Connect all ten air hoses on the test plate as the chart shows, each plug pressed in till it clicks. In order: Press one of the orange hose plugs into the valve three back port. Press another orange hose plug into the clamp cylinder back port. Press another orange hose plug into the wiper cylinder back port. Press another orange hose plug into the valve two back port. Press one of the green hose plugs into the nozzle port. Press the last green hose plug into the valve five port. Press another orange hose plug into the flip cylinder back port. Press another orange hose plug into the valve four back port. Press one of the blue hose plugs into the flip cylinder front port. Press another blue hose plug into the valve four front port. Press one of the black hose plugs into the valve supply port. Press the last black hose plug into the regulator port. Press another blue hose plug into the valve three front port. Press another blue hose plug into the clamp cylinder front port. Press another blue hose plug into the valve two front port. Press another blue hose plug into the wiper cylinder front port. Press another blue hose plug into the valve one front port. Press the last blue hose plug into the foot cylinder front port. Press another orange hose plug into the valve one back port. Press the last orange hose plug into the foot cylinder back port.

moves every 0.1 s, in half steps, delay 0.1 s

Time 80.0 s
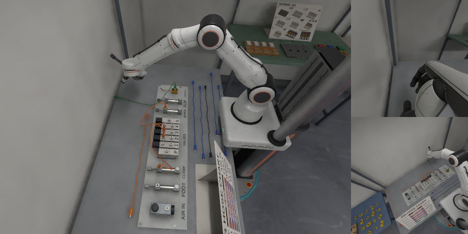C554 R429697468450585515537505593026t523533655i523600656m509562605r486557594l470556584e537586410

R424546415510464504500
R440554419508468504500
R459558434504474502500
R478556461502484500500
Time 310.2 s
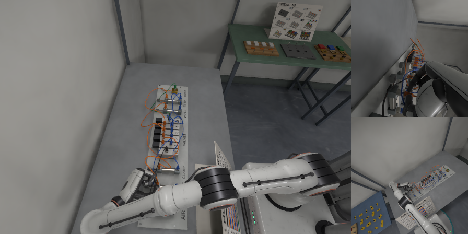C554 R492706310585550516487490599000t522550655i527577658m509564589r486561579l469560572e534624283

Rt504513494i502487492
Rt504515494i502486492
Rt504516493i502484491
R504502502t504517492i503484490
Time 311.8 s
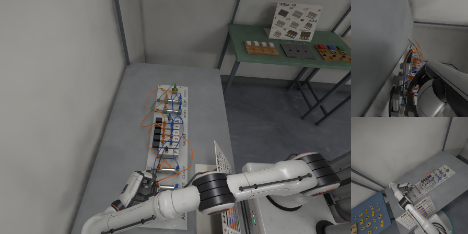C554 R491709309584550520487483598000t518552654i526578659m509564589r486561579l469560572e533630281

hold
hold
hold
hold
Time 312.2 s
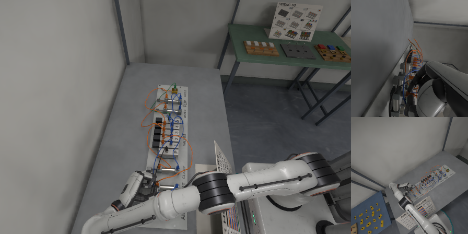C554 R491709309584550520487483598000t518552654i526578659m509564589r486561579l469560572e534630281

hold
R506502500
R506494500t509521489i505477484m500499502r500500502l501499502
R502490500t507509495i502492491m500499507r500496504l502497504
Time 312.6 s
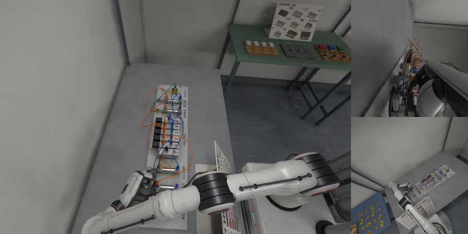C554 R491709309585549520487483598000t519551655i526577659m509564590r486561580l469559572e534630281

R498488500t505497499i499507496m499498511r500495509l501497509
R490482499t504494500i499511498m499499508r500498507l500498506
R490484499500498502500t502493500i498511499r500500505l500499504
Ri499506501m500500503r500500503l500500502
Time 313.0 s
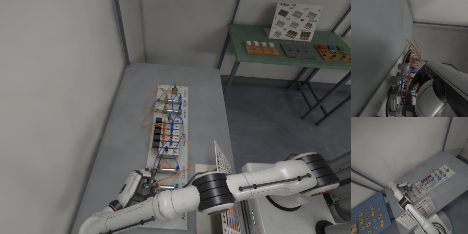C554 R489706309584550520487483598007t524546654i525587656m509562600r486557588l469556580e534630281

R504498502t500499500m500500503r500500503l501500502
Ri500499500m500500503r500500503l501500502
Rm500500503r500500503l500500503
Rm500500503r500500503l500500502
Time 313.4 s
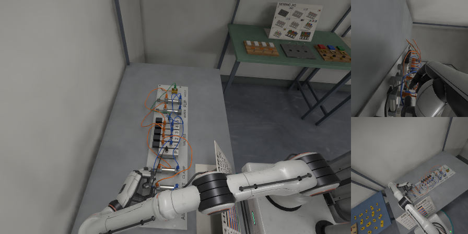C554 R490706309584550520487483598009t524545654i525589657m509561603r486557592l470556583e534630281

R502496502t500495500i500504500l500500502
R500488502500500504500t499489501i499509500
R498476502499498508500t498485505i498514505
R496458502499498514500t495484514i497516515
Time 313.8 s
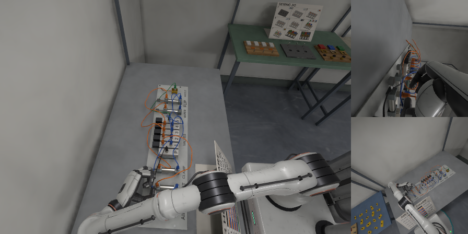C554 R489704309583552521487483598023t524535656i524598658m509562605r486557594l469556585e534626281

R494446502496496522500t498485519i498511517
R492434501496496526500t499490515
R490426501496496528500i500503505
R488418501496494532500
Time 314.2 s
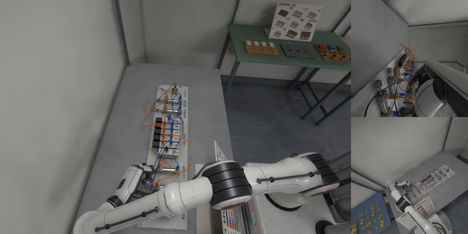C554 R486691309572566521487483598045t521520675i522610675m509562605r486557594l469556585e540606282

R488414501496494534500t500498501
R488412501496494534500t500501500
R488416501496494532500t501500500
R488420501496494530500t500501499
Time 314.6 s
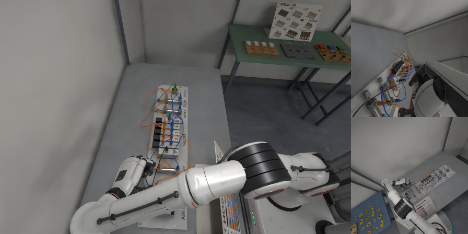C554 R482674309552583521487483598045t521521676i522612676m509562605r486557594l469556585e551585283

R490426503496496528500
R492438503498496524500
R494450502499496518500
R496464500499498512500
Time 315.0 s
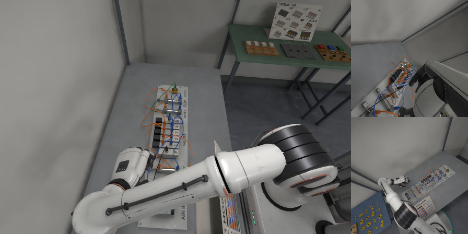C554 R479660309535591521486483598045t521521675i522612676m509562605r486557594l469556585e562574285

R498480502499500508500
R500490502
hold
hold
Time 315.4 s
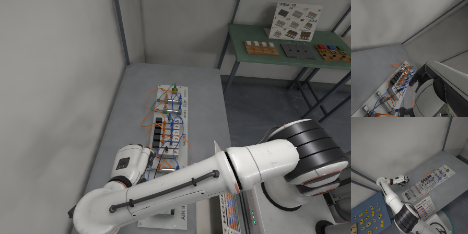C554 R478658309531593521487482598045t521520675i522612676m509562605r486557594l469556585e563572286

hold
hold
hold
hold
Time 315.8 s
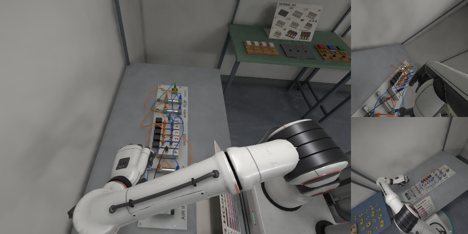C554 R478658309532593521487482598045t521520675i522612676m509562605r486557594l469556585e563572286

hold
hold
hold
hold
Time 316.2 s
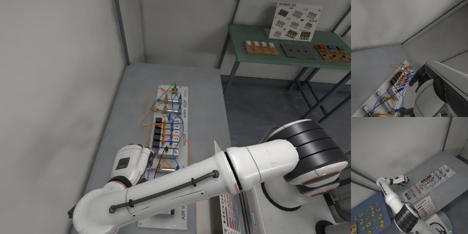C554 R478658309532593521487482598045t521520675i522612676m509562605r486557594l469556585e563572286

hold
hold
hold
hold
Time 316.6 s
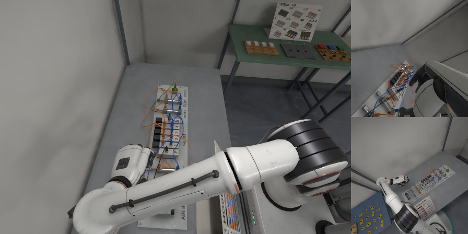C554 R478658309532593521487482598045t521520675i522612676m509562605r486557594l469556585e563572286

hold
hold
hold
hold
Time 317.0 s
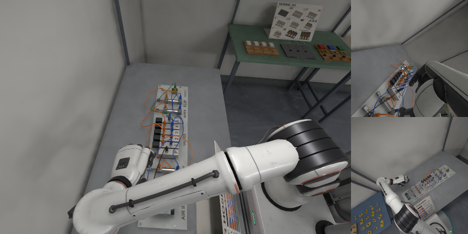C554 R478658309532593521487482598045t521520675i522612676m509562605r486557594l469556585e563572286

done
